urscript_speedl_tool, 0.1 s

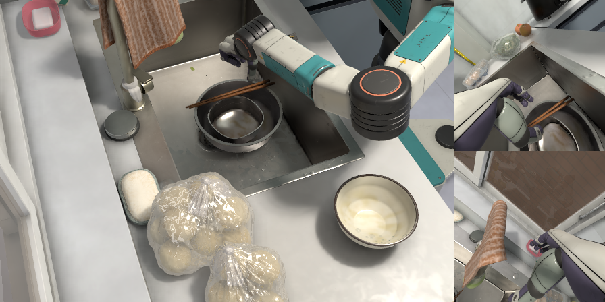R -186 623 983, 0 100 0, -94 0 -35, 93, tips 15 -10 122, 21 103 119, 4 105 123, -13 105 119, -28 101 98. L 31 948 952, 4 100 2, 39 0 -92, 49, tips 15 -16 122, 24 -80 123, 6 -80 123, -9 -31 78, -18 -32 70. Camera 1145, -1 81 59, 100 1 0

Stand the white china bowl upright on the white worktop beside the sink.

speedl(in_tool([0.007, -0.003, -0.001, 0.00, 0.00, 0.00]), a=5) # right
rq_move(0) # right
set_thumb([0.000, 0.000, 0.000]) # right
set_index([0.000, 0.000, 0.000]) # right
set_middle([0.000, 0.000, 0.000]) # right
set_ring([0.000, 0.000, 0.000]) # right
set_little([0.000, 0.000, 0.000]) # right
speedl(in_tool([0.060, 0.095, -0.169, -0.02, 0.06, 0.32]), a=5) # left
rq_move(120) # left
set_thumb([0.000, 0.000, 0.000]) # left
set_index([0.000, 0.000, 0.000]) # left
set_middle([0.000, 0.000, 0.000]) # left
set_ring([0.000, 0.000, 0.000]) # left
set_little([0.000, 0.000, 0.000]) # left
